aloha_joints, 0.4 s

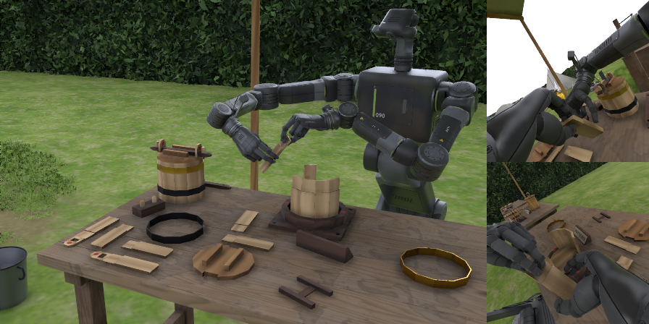R joints 87 43 -88 50 143 -90 -22, 511 -244 186, -67 44 -60, 64 75 -15, 54, tips 15 12 125, 24 81 125, 6 82 126, -10 39 64, -21 39 59. L joints 63 3 -69 105 5 -62 61, 477 -207 234, 44 -47 -76, -66 41 -63, 4, tips 15 -35 124, 24 -54 125, 7 -54 125, -10 -41 57, -22 -41 52. Torso joints 280. Base. Camera 1741 614 638, -75 -59 -31, -62 78 0
[1.097, 0.053, -1.200, 1.828, 0.082, -1.074, 1.063, 0.04, 0.015, -0.035, 0.124, 0.024, -0.054, 0.125, 0.007, -0.054, 0.125, -0.010, -0.041, 0.057, -0.022, -0.041, 0.052, 1.517, 0.752, -1.534, 0.880, 2.494, -1.570, -0.390, 0.57, 0.015, 0.012, 0.125, 0.024, 0.081, 0.125, 0.006, 0.082, 0.126, -0.010, 0.039, 0.064, -0.021, 0.039, 0.059, 0.280, 0.000, 0.000, 0.000]

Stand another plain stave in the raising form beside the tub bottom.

[1.236, 0.081, -1.205, 1.731, 0.389, -1.097, 0.920, 0.00, 0.016, -0.047, 0.121, 0.023, -0.049, 0.123, 0.006, -0.048, 0.122, -0.010, -0.042, 0.056, -0.021, -0.042, 0.051, 1.567, 0.766, -1.531, 0.876, 2.452, -1.585, -0.389, 0.57, 0.016, 0.012, 0.125, 0.024, 0.081, 0.125, 0.006, 0.081, 0.126, -0.010, 0.040, 0.065, -0.021, 0.039, 0.059, 0.278, 0.000, 0.000, 0.000]
